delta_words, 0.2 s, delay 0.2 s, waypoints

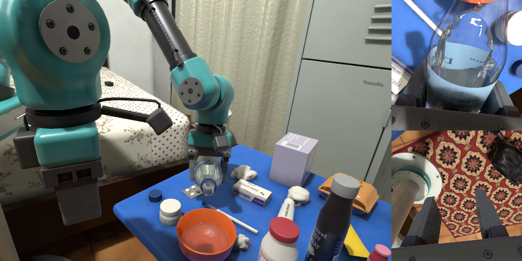R -134 192 238, 0 100 0, 44 0 -90, 46. L 41 304 470, -1 97 -25, -100 0 5, 59. Camera 1025, 2 38 92, 100 -4 0

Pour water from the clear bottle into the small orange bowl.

R away 1 L right 1 up 15 away 2 tipnear 17 tipleft 1 close 2
